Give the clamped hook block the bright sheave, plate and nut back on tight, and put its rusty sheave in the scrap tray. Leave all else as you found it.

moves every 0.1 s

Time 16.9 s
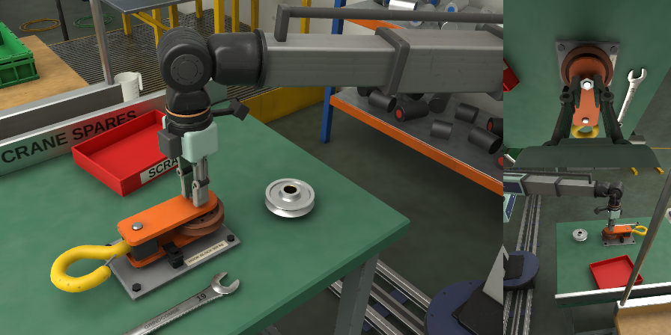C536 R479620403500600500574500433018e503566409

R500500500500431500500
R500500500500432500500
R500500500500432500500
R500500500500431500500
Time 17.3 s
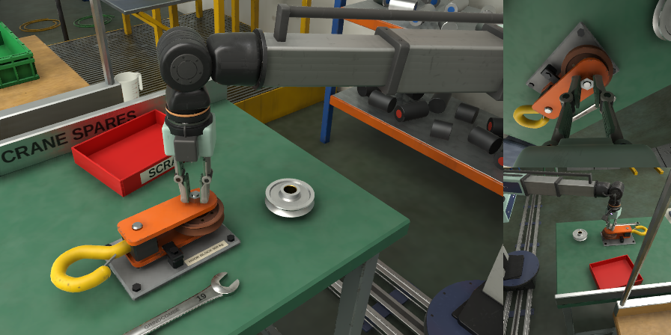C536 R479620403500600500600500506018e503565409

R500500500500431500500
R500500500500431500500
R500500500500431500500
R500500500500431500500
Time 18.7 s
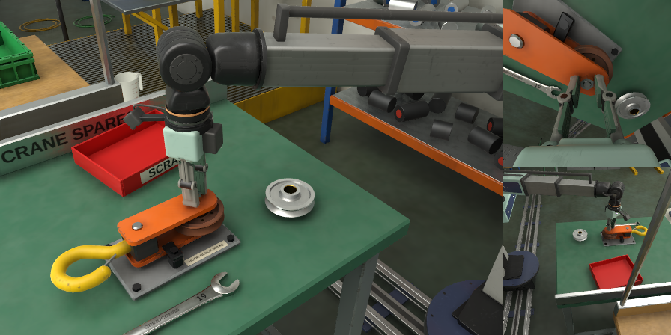C536 R479620403500600500529500596028e503565409

hold
hold
R500500500500503500500
R500500500500522500500
R500500500500544500500
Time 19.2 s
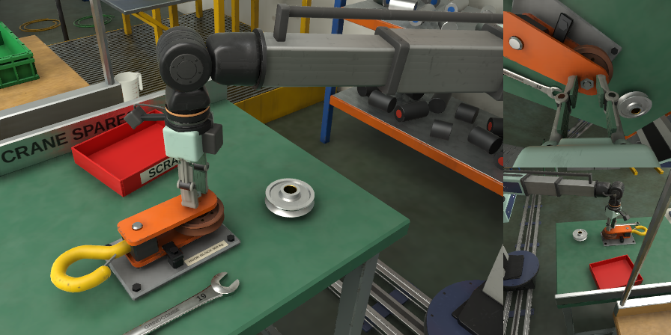C536 R479620403500600500535500594028e503565409

R500500500500560500500
R500500500500566500500
R500500500500568500500
R500500500500568500500
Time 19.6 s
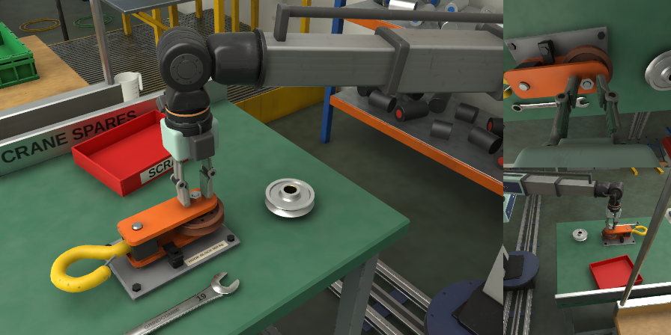C536 R479620403500600500588500547028e503565409

R500500500500569500500
R500500500500569500500
R500500500500569500500
R500500500500569500500
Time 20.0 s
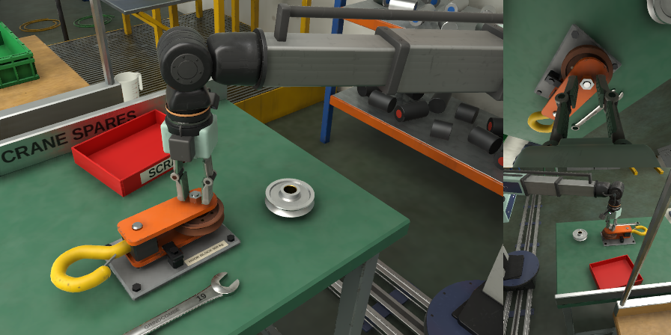C536 R479620403500600500595500468028e503565409

R500500500500569500500
R500500500500569500500
R500500500500568500500
R500500500500568500500
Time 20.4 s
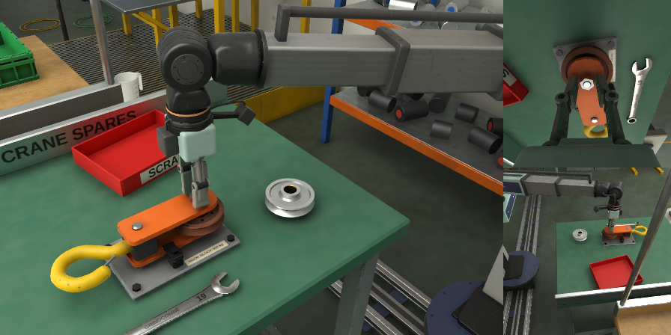C536 R479620403500600500543500410028e503565409

R500500500500569500500
R500500500500569500500
R500500500500569500500
R500500500500569500500
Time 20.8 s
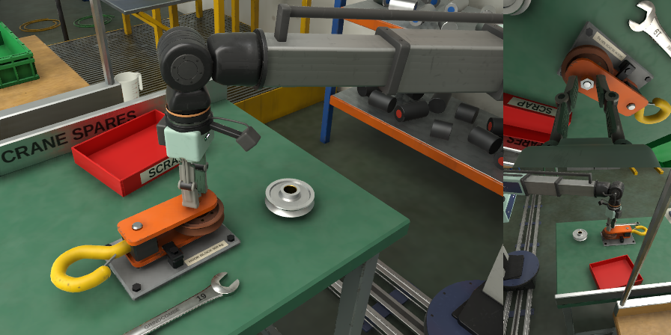C536 R479620403500600500474500403028e503565409

R500500500500569500500
R500500500500569500500
R500500500500569500500
R500500500500568500500
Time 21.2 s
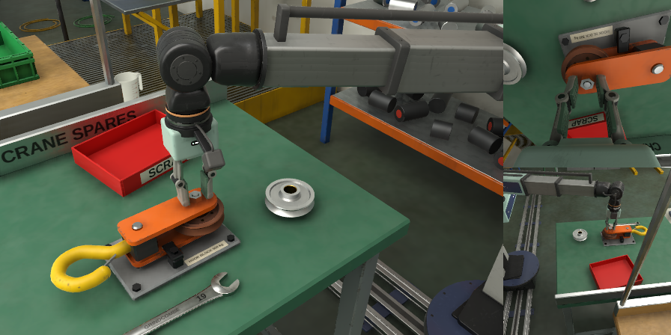C536 R479620403500600501408500461028e503565409

R500500500500568500500
R500500500500569500500
R500500500500569501500
R500500500500565501500
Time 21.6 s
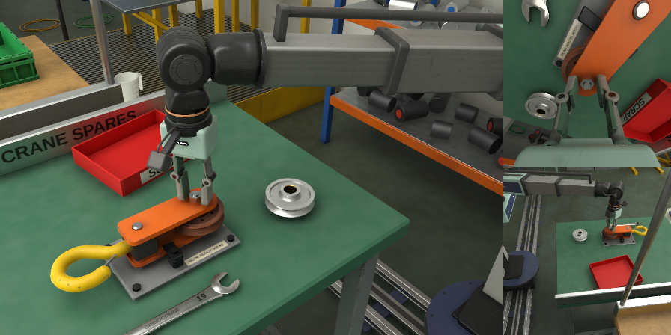C536 R479620403500600500408500539028e503565409

R500500500500546500500
R500500500500525500500
hold
R500500500500503500481
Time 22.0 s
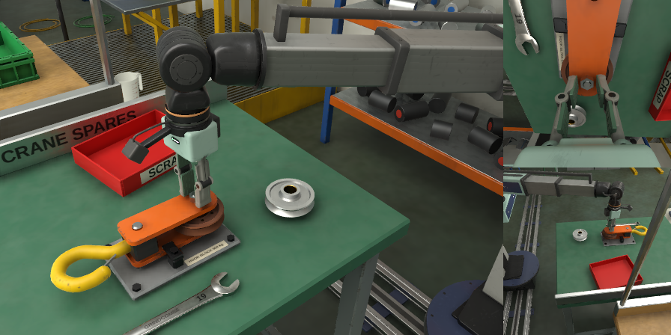C536 R479620403500600500431500572028e503565409

hold
hold
hold
hold
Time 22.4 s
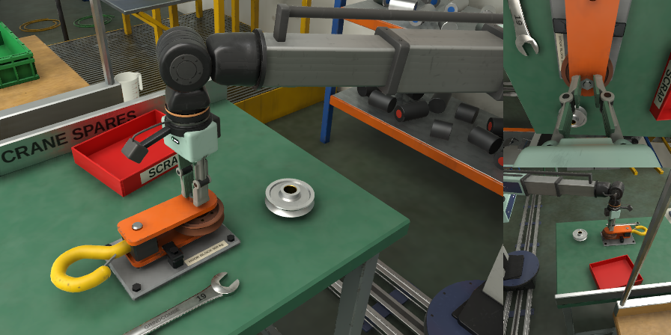C536 R479620403500600500432500573018e503565409

hold
R500500500500496500500
R500500500500477500500
R500500500500456500500
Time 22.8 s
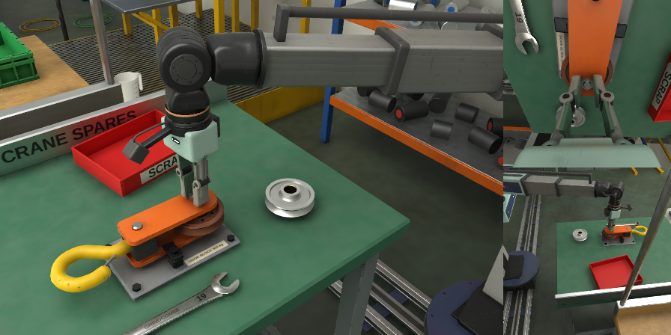C536 R479620403500600500426500568018e503565409

R500500500500440500500
R500500500500434500500
R500500500500432500500
R500500500500431500500
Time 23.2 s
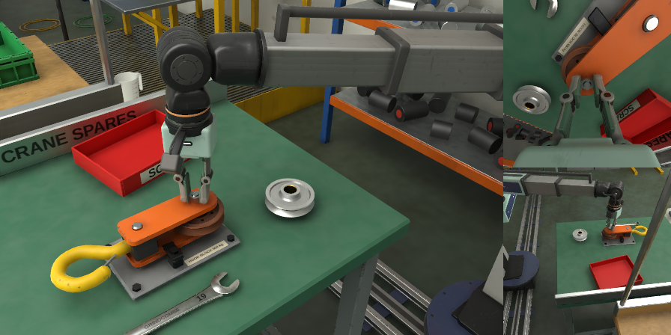C536 R479620403500600500400500502018e503565409

R500500500500431500500
R500500500500431500500
R500500500500431500500
R500500500500431500500
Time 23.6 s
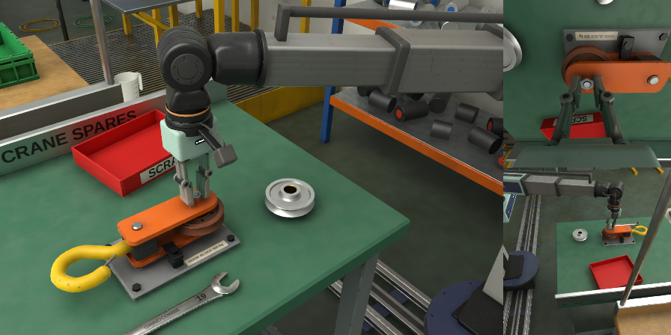C536 R479620403500600500430500429018e503565409

R500500500500431500500
R500500500500432500500
R500500500500432500500
R500500500500431500500
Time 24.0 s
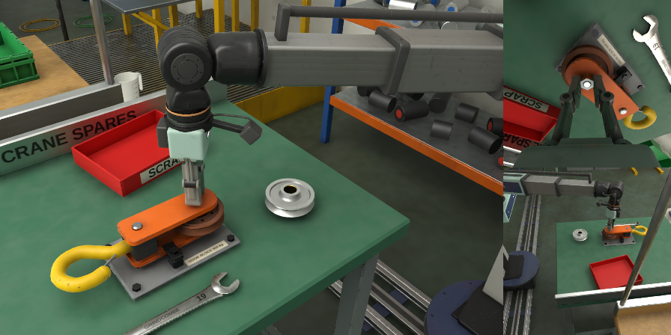C536 R479620403500600500502500400018e503565409

R500500500500431500500
R500500500500431500500
R500500500500431500500
R500500500500431500500
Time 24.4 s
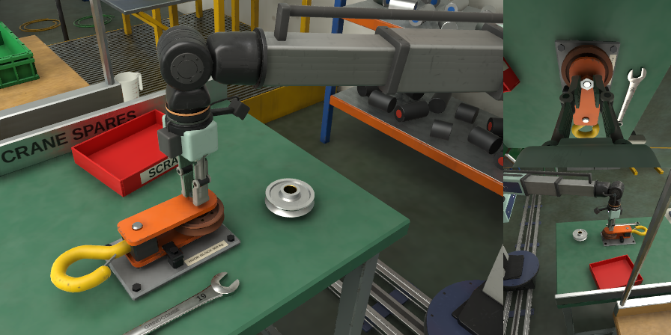C536 R479620403500600500574500432018e503565409

R500500500501431500500
R500500500501431500500
R500500500500431500500
R500500500500431500500
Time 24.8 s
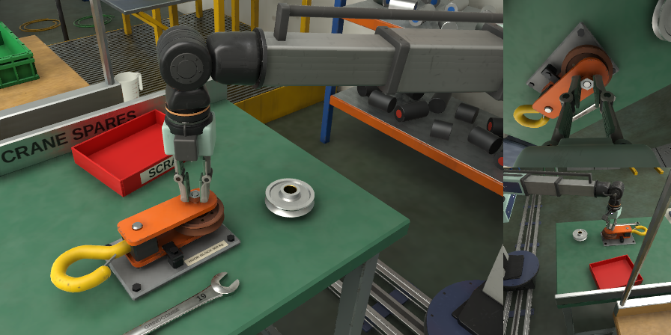C536 R479620403500600500600500507018e503565409

R500500500500431500500
R500500500500431500500
R500500500500431500500
R500500500500435500500
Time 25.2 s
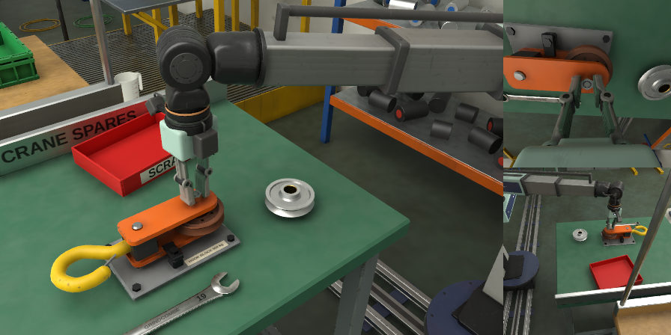C536 R479620403500600500564500577018e503565409

R500500500500454500500
R500500500500475500500
hold
hold
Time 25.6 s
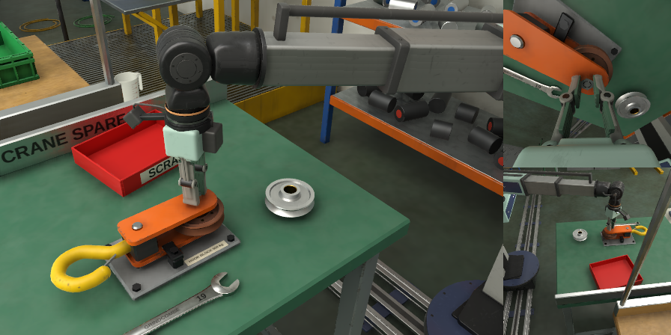C536 R479620403500600500529500596018e503565409

hold
hold
R500500500500500500510
hold
hold
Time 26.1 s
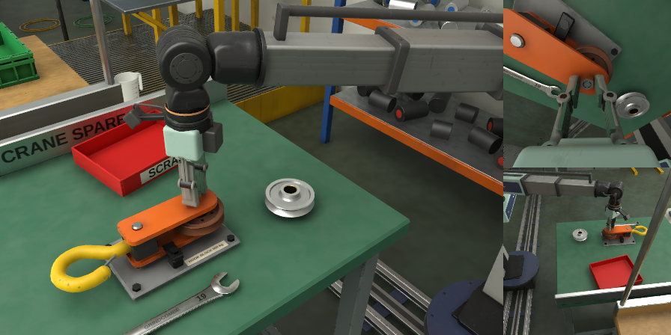C536 R479620403500600500528500596028e503565409

hold
R500500500500512500500
R500500500500534500500
R500500500500553500500
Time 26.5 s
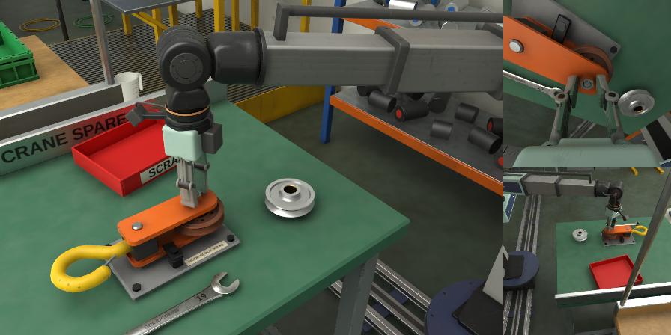C536 R479620403500600500541500591028e503565409

R500500500500564500500
R500500500500567500500
R500500500500568500500
R500500500500569500500
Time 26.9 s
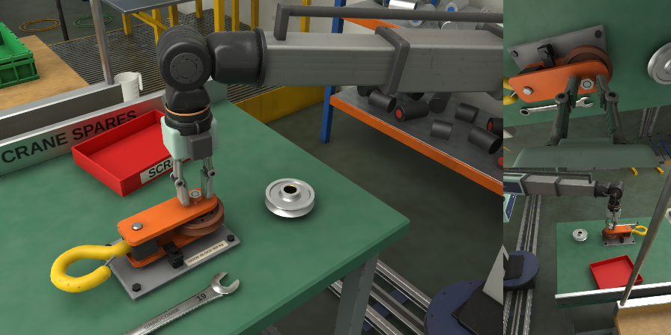C536 R479620403500600500593500538028e503565409

R500500500500569500500
R500500500500569500500
R500500500500569500500
R500500500500569500500
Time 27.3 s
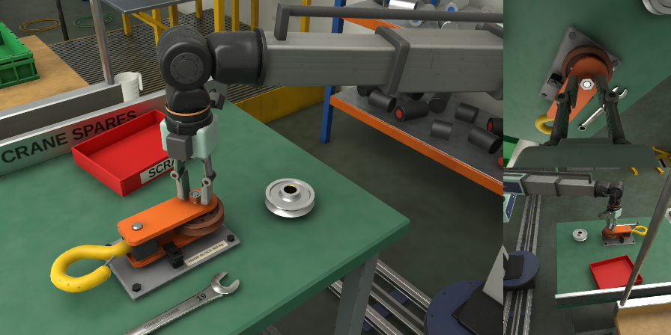C536 R479620403500600500591500459028e503565409

R500500500500569500500
R500500500500569500500
R500500500500568500500
R500500500500568500500
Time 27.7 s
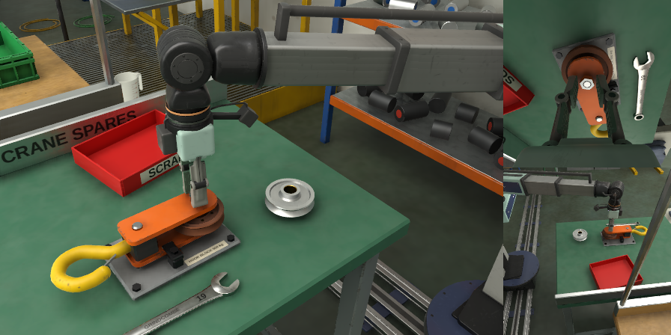C536 R479620403500600500534500406028e503565409

R500500500500569500500
R500500500500569500500
R500500500500569500500
R500500500500569500500
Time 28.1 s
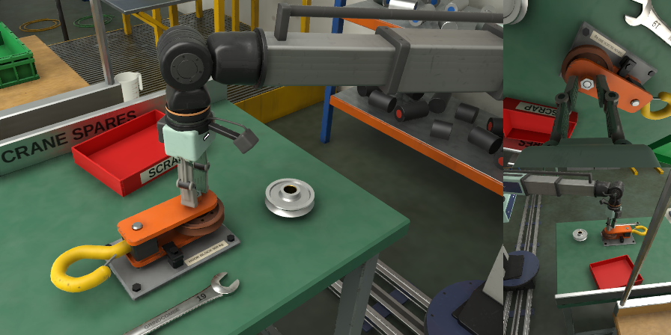C536 R479620403500600500456500410028e503565409

R500500500500569500500
R500500500500569500500
R500500500500569500500
R500500500500568500500
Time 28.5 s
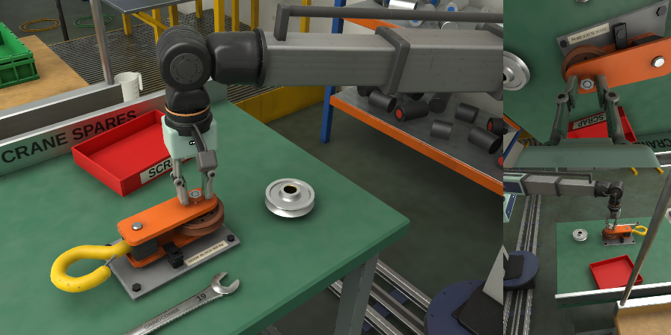C536 R479620403500600500405500470028e503565409

R500500500500568500500
R500500500500569500500
R500500500500569500500
R500500500500557500500
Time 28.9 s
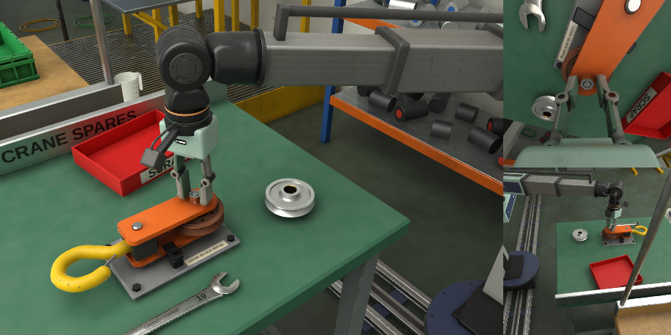C536 R479620403500600500412500548028e503565409

R500500500500535501500
R500500500500516501500
hold
R500500500500501500481
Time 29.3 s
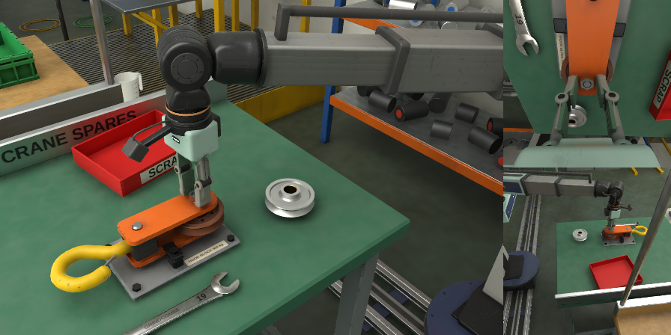C536 R479620403500600500431500573028e503565409

hold
hold
hold
hold
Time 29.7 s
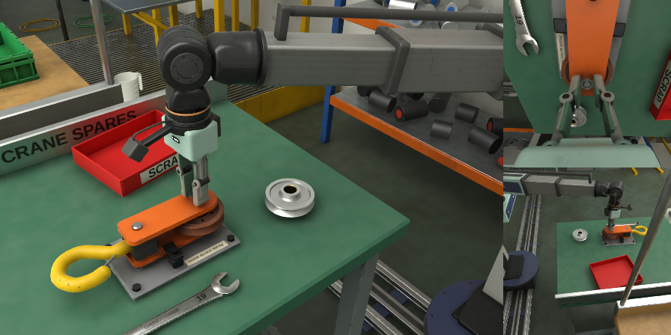C536 R479620403500600500431500573018e503565409

hold
R500500500500488500500
R500500500500467500500
R500500500500447500500
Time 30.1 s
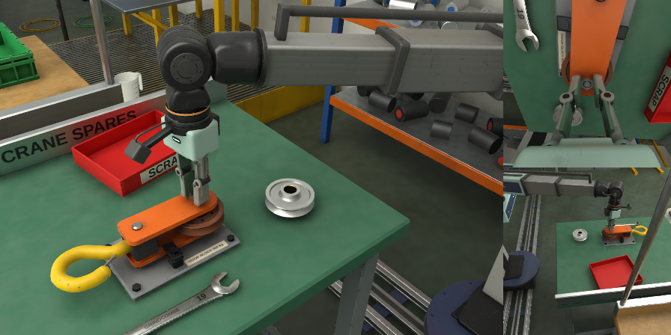C536 R479620403500600500422500563018e503565409

R500500500500436500500
R500500500500433500500
R500500500500432500500
R500500500500431500500
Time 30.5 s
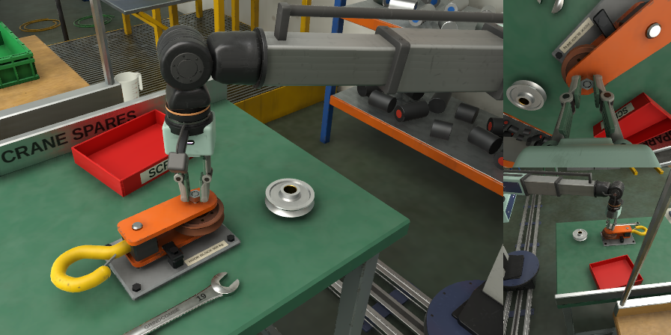C536 R479620403500600500400500492018e503565409

R500500500500431500500
R500500500500431500500
R500500500500431500500
R500500500500431500500
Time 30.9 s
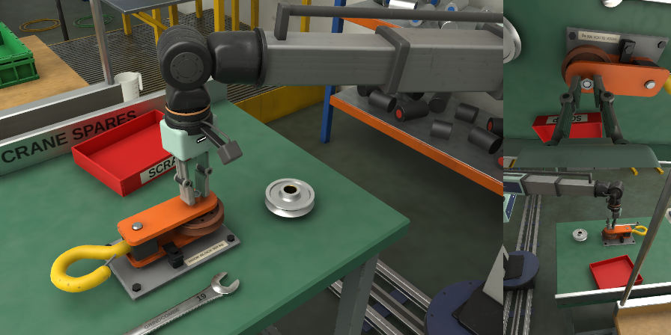C536 R479620403500600500437500422018e503565409

R500500500500431500500
R500500500500432500500
R500500500500432500500
R500500500500431500500
